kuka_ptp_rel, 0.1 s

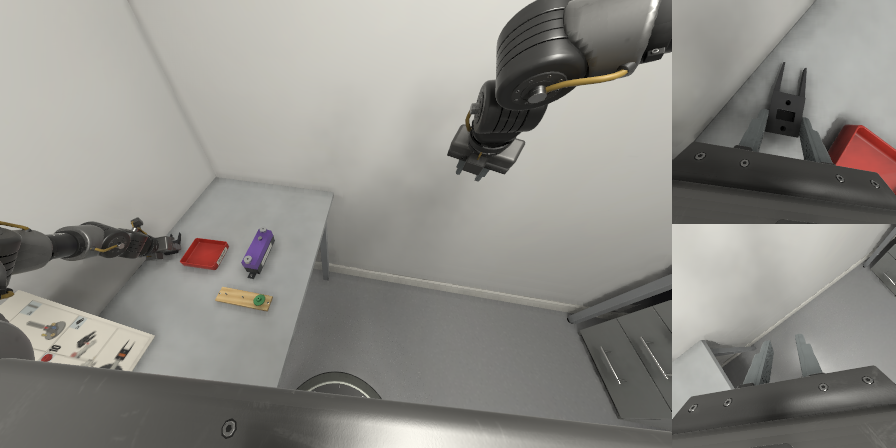R joints 133 21 -130 112 -68 2 23, 578 -264 406, 43 -25 -87, -51 -86 0, 32. L joints 69 63 -122 63 -14 -4 -59, 541 671 18, 47 17 -86, 35 -94 0, 43. Torso joints 834. Base. Head 5 50. Camera 127 7 726, 64 6 -77, 9 -100 0

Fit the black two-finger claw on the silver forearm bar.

L: PTP_REL {A1 1.11, A2 0.76, A3 0.01, A4 1.26, A5 -0.88, A6 -0.45, A7 -0.33}
L: GRIP(33.3)
